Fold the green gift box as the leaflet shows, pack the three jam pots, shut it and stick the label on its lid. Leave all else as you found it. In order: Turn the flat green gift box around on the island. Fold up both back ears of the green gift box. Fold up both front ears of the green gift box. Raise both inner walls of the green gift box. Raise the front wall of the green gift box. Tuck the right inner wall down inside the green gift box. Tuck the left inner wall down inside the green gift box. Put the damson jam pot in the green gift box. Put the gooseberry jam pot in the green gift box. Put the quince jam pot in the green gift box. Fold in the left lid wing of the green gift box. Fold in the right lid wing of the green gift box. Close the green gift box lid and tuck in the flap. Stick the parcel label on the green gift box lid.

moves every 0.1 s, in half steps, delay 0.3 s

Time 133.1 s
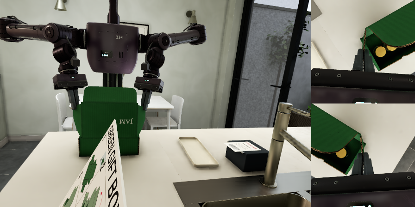C513 R428549428526593473429500430002e341477473 L490549441487593465407501537002e550463516

R513498511500538500500e541490480 L484498503500462502500
R515498509500536500500e547474479 L484498503500462502500
R514498507500536500500e553460481 L486498501500462500500
R515500509498534498500e551460485 L486500503498466500500
R507506518488522497500e526470495 L489506513486480499500
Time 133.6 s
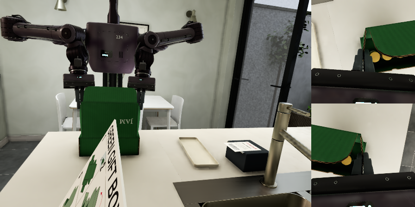C513 R431549430516593466410500456002e349476469 L486549441499593462400501506002e544462509

R500512526476508495500e504490500 L493512524476494495500
R494516530472500494500e490514503 L494516530472500494500e508522502
R494518530470498494500e484556501 L492518531470500494500e518572505
R494520528470500494500e478604503 L492518527470500494500e523614509
R495522524470500494500e477618513 L495520522470500494500e519624517
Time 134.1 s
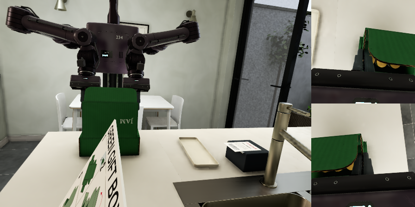C513 R433550432508589456402500482002e357467466 L483550443510590457402500478002e539463504

R495522522470500494500e479600519 L495520522470500494500e513602519
R497524524470500494500e481570521 L495522524470502494500e509568522
R497526524469500492500e483526515 L493522522470502494500e507528518
R497524524472500494500e496480496 L493520520472500494500e500490496
R495514516486500497500e507466490 L495510512484500495500e493476488
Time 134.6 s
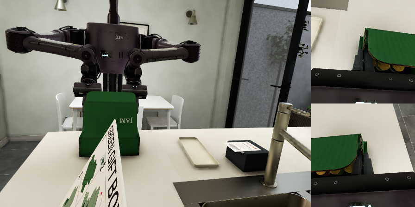C513 R432555440513570430402500482002e353490469 L482555450515570430402499478002e543488508

Re508478492 L498500504e496484492
hold
R500502502500500500500
hold
hold
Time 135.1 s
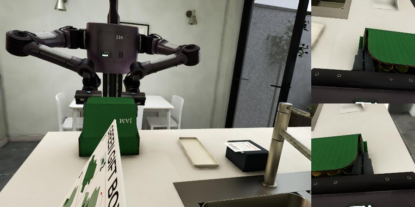C513 R431559444516554418402501482002e351491469 L481560454517555418402499479002e544489509

hold
hold
L500498500
hold
L500496500
